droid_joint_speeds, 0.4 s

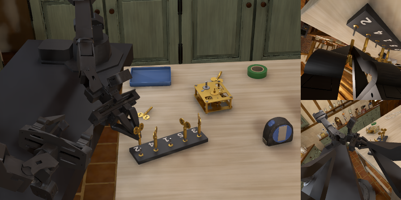R joints 20 -29 155 102 62 63, 238 -220 191, 17 98 -12, 97 -19 -17, 66. L joints 74 32 88 -78 34 104, 336 -78 69, 71 -48 -51, 52 85 -8, 5. Camera 570 -1037 804, -17 82 -54, 98 17 -4

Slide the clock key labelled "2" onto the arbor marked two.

[0.00, 0.00, 0.00, 0.00, 0.00, 0.00, 0.00, -0.01, 0.05, -0.01, -0.04, -0.01, 0.06, 1.00]
